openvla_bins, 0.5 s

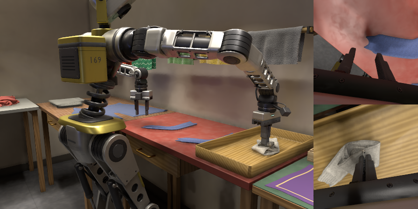R 415 141 963, 2 98 18, -83 12 -54, 2. L -79 44 1353, 2 98 18, 94 4 -34, 45. Base. Camera 1130, -2 -98 -18

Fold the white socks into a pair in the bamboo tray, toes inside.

121 132 128 128 158 134 40 128 128 128 128 128 128 105 128 128 128
